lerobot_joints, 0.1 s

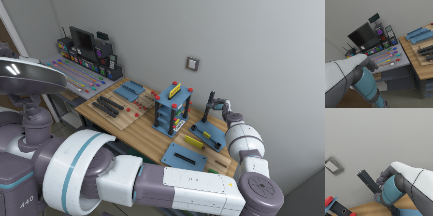R joints 108 87 -96 91 158 -14 0, 772 -570 180, 47 77 -43, 85 -52 1, 14, tips 21 39 153, 33 74 154, 9 73 154. L joints 57 103 -27 115 87 -53 24, 600 549 242, -1 0 -100, -100 0 1, 119, tips 21 14 152, 30 -130 154, 6 -130 154. Torso joints 434. Base. Camera -126 -452 890, 72 16 -67, 26 -96 5
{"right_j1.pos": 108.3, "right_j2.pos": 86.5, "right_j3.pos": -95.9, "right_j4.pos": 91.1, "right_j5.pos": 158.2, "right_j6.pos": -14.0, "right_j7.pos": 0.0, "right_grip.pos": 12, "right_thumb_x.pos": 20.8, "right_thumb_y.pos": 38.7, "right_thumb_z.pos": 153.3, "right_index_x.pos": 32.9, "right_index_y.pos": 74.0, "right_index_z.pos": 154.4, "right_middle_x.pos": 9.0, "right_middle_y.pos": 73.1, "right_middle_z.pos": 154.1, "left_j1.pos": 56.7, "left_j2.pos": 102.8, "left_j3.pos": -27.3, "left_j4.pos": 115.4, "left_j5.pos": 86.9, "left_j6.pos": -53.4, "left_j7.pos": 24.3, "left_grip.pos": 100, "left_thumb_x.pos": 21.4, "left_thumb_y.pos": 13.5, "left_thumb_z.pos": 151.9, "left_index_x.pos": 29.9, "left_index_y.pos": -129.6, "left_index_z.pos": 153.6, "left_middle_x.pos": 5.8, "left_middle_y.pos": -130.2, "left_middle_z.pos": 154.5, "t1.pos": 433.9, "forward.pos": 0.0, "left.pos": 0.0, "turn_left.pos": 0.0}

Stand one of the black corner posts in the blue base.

{"right_j1.pos": 107.0, "right_j2.pos": 86.3, "right_j3.pos": -95.2, "right_j4.pos": 90.8, "right_j5.pos": 161.0, "right_j6.pos": -13.8, "right_j7.pos": -2.9, "right_grip.pos": 0, "right_thumb_x.pos": 20.9, "right_thumb_y.pos": 52.0, "right_thumb_z.pos": 149.9, "right_index_x.pos": 32.3, "right_index_y.pos": 69.2, "right_index_z.pos": 152.4, "right_middle_x.pos": 8.4, "right_middle_y.pos": 65.5, "right_middle_z.pos": 150.6, "left_j1.pos": 56.6, "left_j2.pos": 102.8, "left_j3.pos": -27.3, "left_j4.pos": 115.4, "left_j5.pos": 86.9, "left_j6.pos": -53.4, "left_j7.pos": 24.3, "left_grip.pos": 100, "left_thumb_x.pos": 21.4, "left_thumb_y.pos": 13.5, "left_thumb_z.pos": 151.9, "left_index_x.pos": 29.9, "left_index_y.pos": -129.6, "left_index_z.pos": 153.6, "left_middle_x.pos": 5.7, "left_middle_y.pos": -130.1, "left_middle_z.pos": 154.5, "t1.pos": 433.9, "forward.pos": 0.0, "left.pos": 0.0, "turn_left.pos": 0.0}
